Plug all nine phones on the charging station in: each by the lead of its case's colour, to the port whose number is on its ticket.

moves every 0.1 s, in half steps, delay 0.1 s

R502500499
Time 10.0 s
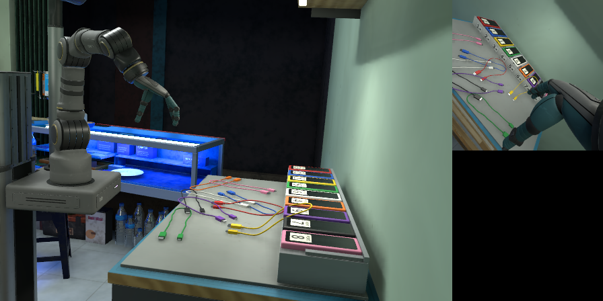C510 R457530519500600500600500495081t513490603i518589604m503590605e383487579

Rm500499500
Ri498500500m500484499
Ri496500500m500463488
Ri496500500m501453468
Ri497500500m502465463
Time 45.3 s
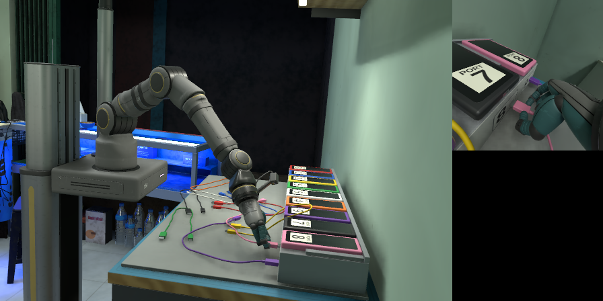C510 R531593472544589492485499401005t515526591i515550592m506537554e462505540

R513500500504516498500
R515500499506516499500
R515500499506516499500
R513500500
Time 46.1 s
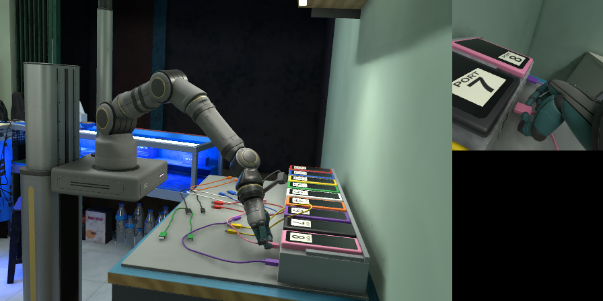C510 R532593472544589490473503404005t511526590i515550592m506537553e463508539

R499502503499496498500t500499500i500501500
R493504503496492497500t500498500
R482506504493486494500t500498500i500502500
R476506505492484493500t500497500i500502500
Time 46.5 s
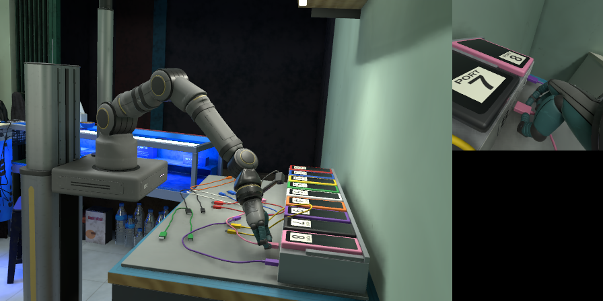C510 R531594473546588491477502403007t511524590i515552592m506537553e463506540

R478504504495488494500t499496500i499504500
Rt500497500i499504500m500500501
Rt502500500m500499505
Rm500500505
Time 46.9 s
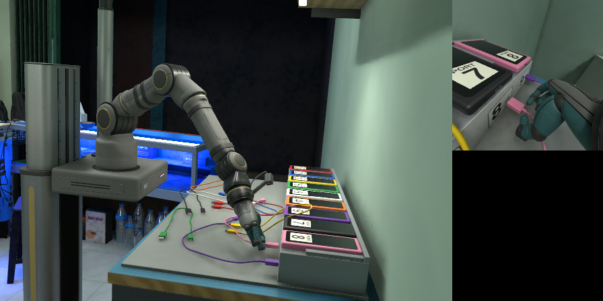C510 R529594473549587491482500402013t511521590i514556592m506537554e463504543

Rt502501500m500500505
Rt502501500m500500505
hold
R499500503m500500503
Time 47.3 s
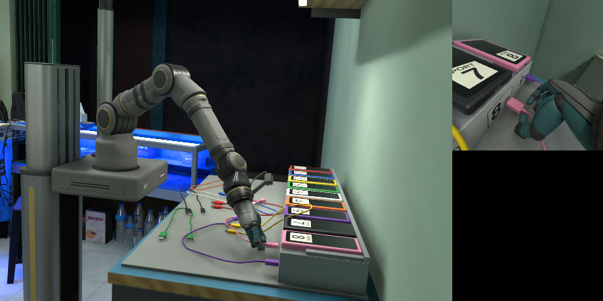C510 R529594473549587491482500402011t514523590i514556592m506537561e463504543

hold
hold
hold
R500500504t500502500i500496499
R499498507500498500500t500504500i501494499e505496511
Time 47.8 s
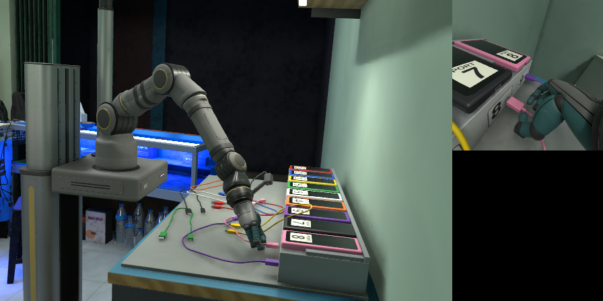C510 R528594474549587491482500402011t514523590i514556592m506537562e463503543

R499498507t500504500
Ri500495500
Rt500502500i500496500
R503500501t500502500i500495500
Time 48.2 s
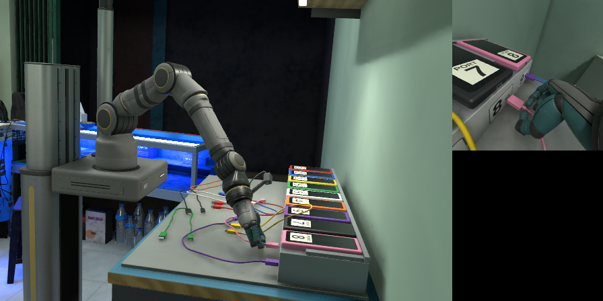C510 R528594475549587491483500401004t514527590i515550592m506537562e464503544

Rt500502500i500495500
R504500500t500503500i500495500
R505498497502502499500t500504500i500498500
R507498497t500504500i500501500
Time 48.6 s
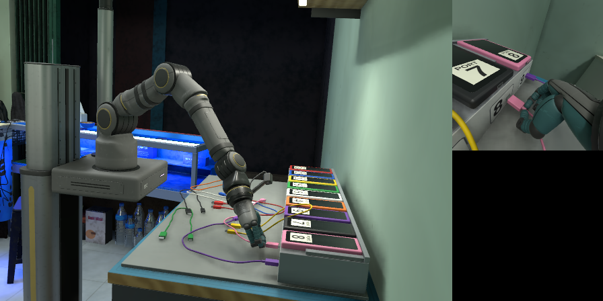C510 R529594475549587491483500401000t514529591i516545592m506537562e464503544

R511498495504506498500t501502499i501497499
R514500493505510497500t501503498i501494498m500500498
R516500492508512498500i501494497m500500497
R519502493508512498500t501504498i501494497
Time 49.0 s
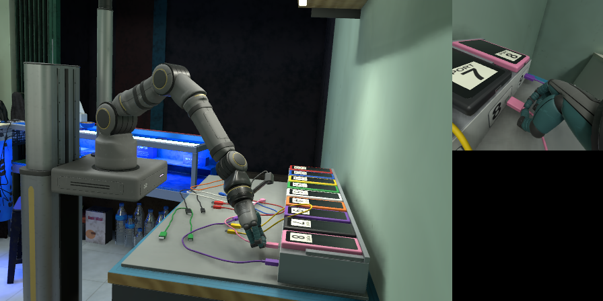C510 R529594473549586491478502402000t514531590i516544592m506537561e463504542

R522500496508512498500m500500497
R526500499508512498500t501505498
R527500501508512498500i501493497m500500498
R524502500508512498500t502507497i501493497m500500498
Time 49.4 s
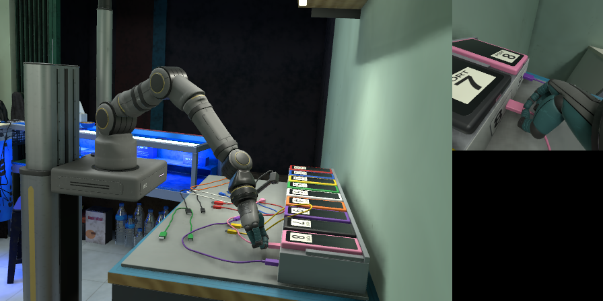C510 R530594473549587491470507405000t513531590i516544591m506537558e462506539

hold
Rt503508497i502492496m500500498
hold
Rt503509496i502491495
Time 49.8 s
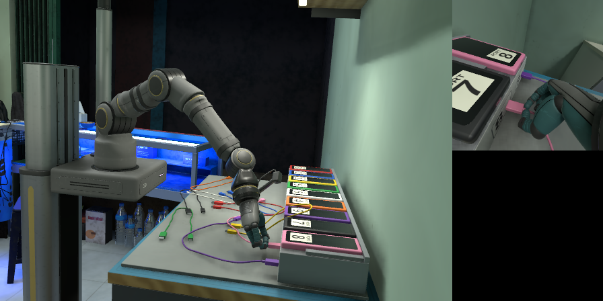C510 R530594473549587491466510407000t513531590i516544591m506537555e462507539

hold
R522502500i502490495m500501499
R512502503t503505497i501496497m500500501
R504502503t502497500i499506500m499501503
R502502504t501491501i498513501m499499506
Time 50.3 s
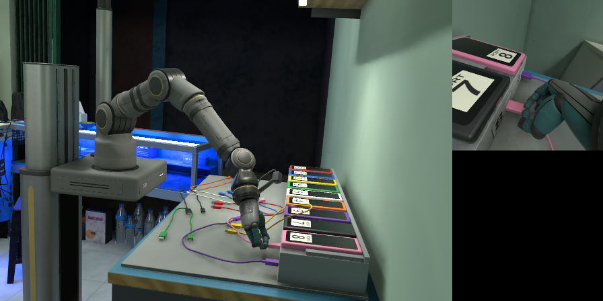C510 R530594473549587492466510406000t513531589i516544591m506537555e462506539

R496498502t501489502i498514501m500500504
R482488504t502489503m500500502
R467470509t502492502i500503500m500500502
R459440522500494500500t501498500m500500502
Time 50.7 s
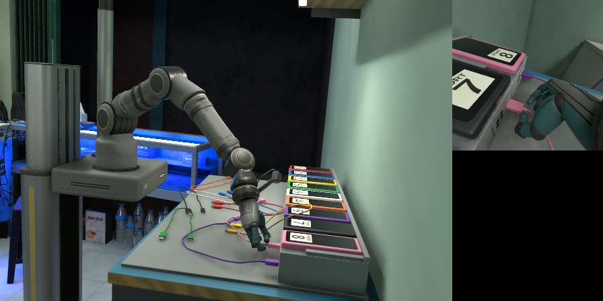C510 R529593473550586492467510406015t514520591i514558591m505537560e460503540

R466416540498484501500t500501499
R485416571498470501500m500500501
R500434598496458502500t500502500
R510462619496450502500
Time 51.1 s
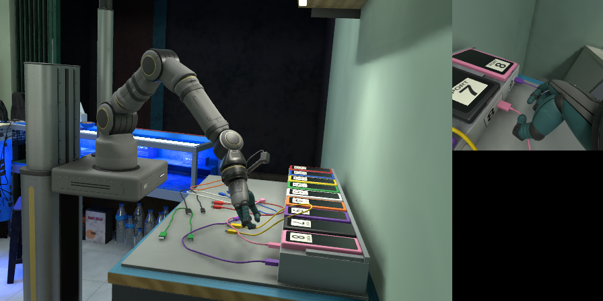C510 R523580482550586497478509403015t515520590i514558591m505537562e452489547

R515482628496446500500
R515496634497446499500
R515502634497446499500
R514502635498446501500
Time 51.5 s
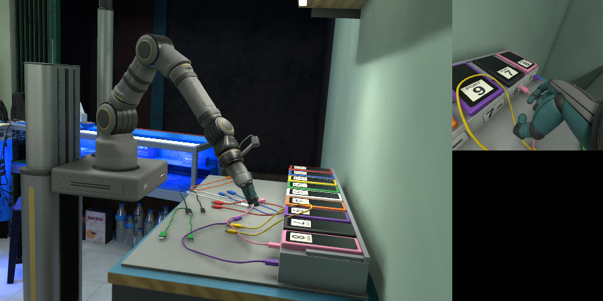C510 R526576505549586510509506401014t515521591i514558591m505537562e448482556

R514502633497446499500
R514500633497446499500
R516500632496446497500
R516498632496446497500
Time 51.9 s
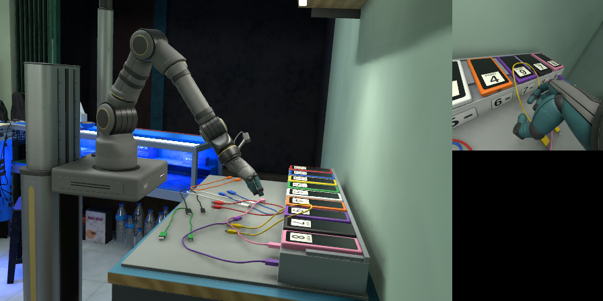C510 R528577529544587524541504409014t515521591i514558591m505537562e443479557

R517500634497446499500
R518504631497446499500
R517512629498448496500
R517536618498454496500
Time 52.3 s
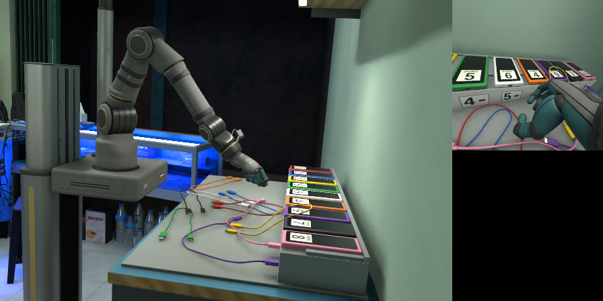C510 R531577553535587535568501427014t515521591i514558591m505537562e443479556

R514556604501462497500
R511566579499474498500
R508562554
R504540527
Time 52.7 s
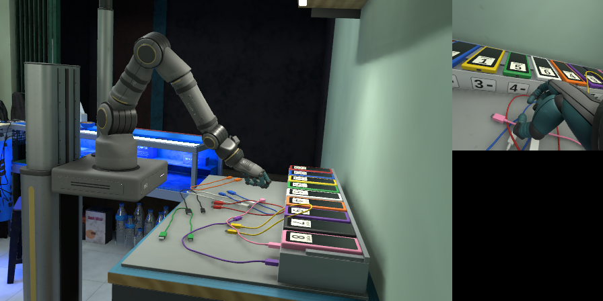C510 R533586571529587541582500443014t515521591i514558591m505537562e451486551

R501520511
hold
hold
hold
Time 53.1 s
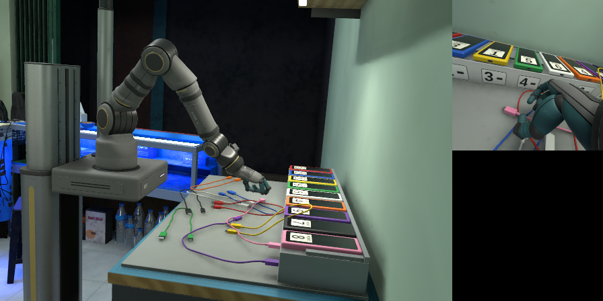C510 R533590574529587541583499444014t515521591i514558591m505537562e453488550

R515516513493500512500t500502499i500498500
R527530525487500524500
R530538530487498524500t500501500
R519536522492500515500t499501500i500498500
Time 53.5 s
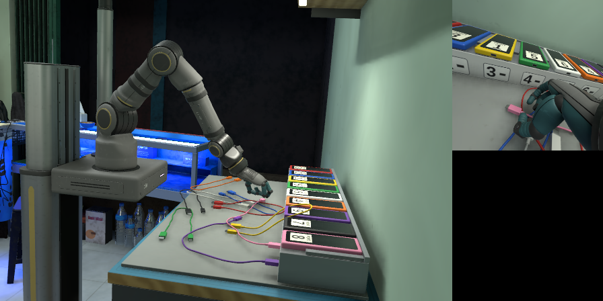C510 R536595577519591536583505444011t515523590i515556591m505537562e459488560

R506526508t500504499i501495498m500500498
R503514501t500500499i500499500m500499500
R499504498498500501500t500499500i500501500m500500501
Rm500500501
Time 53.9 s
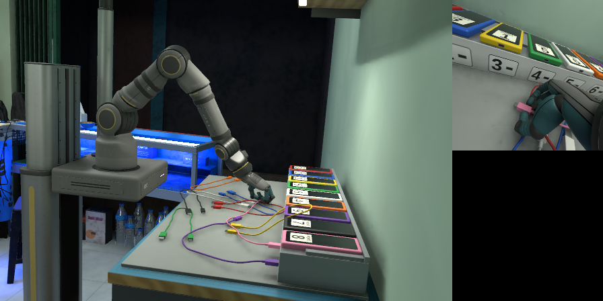C510 R537598578517592534582506444009t514524590i515554591m505536562e462490562

Rt500499501
hold
hold
hold
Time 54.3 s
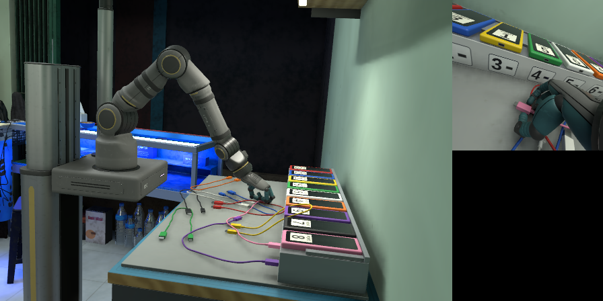C510 R536598578516593534582506444010t514523591i515555591m505537562e462490563

Rt500502500i500499501
Rt500505500i500496501
Ri500495500
Ri500495500
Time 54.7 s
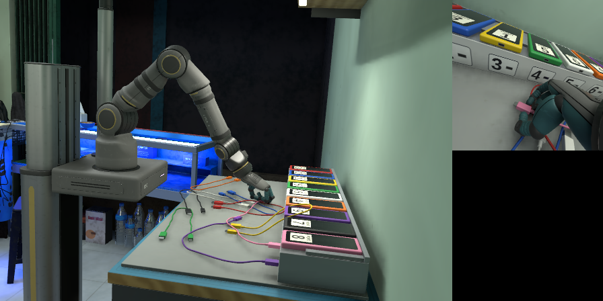C510 R536598578517593534582506444005t514526591i515552592m505536562e462490563

Rt500502500i501495500
hold
Rt500499499i500498498
Rt501502497i501496496m500500498
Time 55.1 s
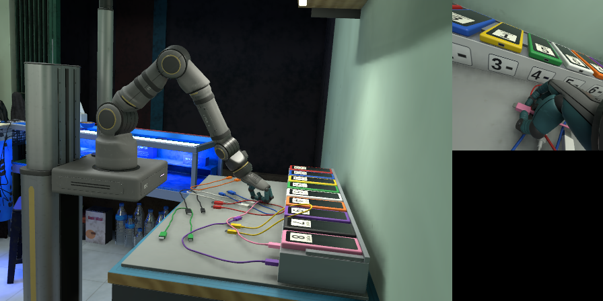C510 R536598578517593534582506444003t514527591i515549592m505536562e462490563

R502498499t501506496i501494496m500500497
R501480497
R500458491t500507498i501493498m500500497
R494430474502504499500
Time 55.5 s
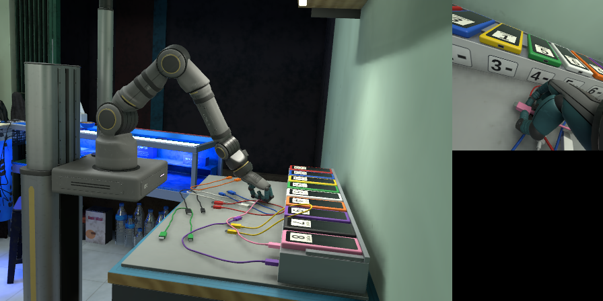C510 R537596577517593534582506444003t515527590i515548591m505537559e460488564

R490412452501510497500m500500497
R485420421503520496500t501508497
R480440397503530496500
R475470379505536496500m500500498
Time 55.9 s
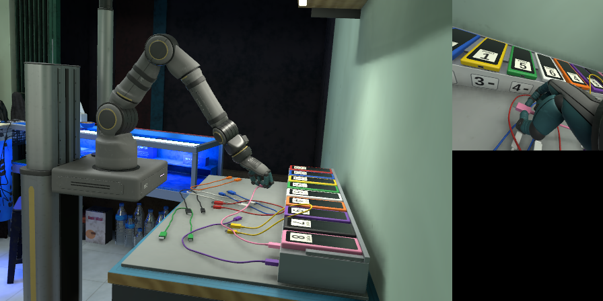C510 R534582566522592533576505436003t515527590i515548592m505537556e450480566

R473488369504540494500
R474498366504540494500
R474500366502540495500t501508496m500501498e485506454
R475500368502538495500e487508455
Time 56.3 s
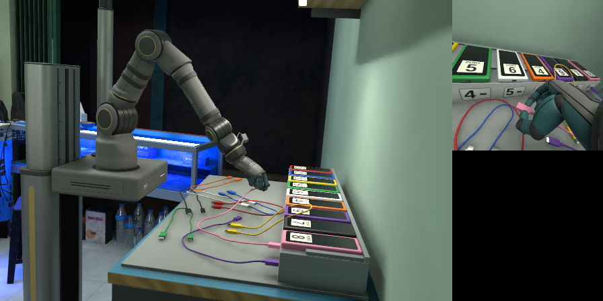C510 R530580542533590529559505419003t515527590i515548592m505537554e446480560

R472502367502540495500
R474502366501540493500
R473502369501540493500
R475500368499538494500
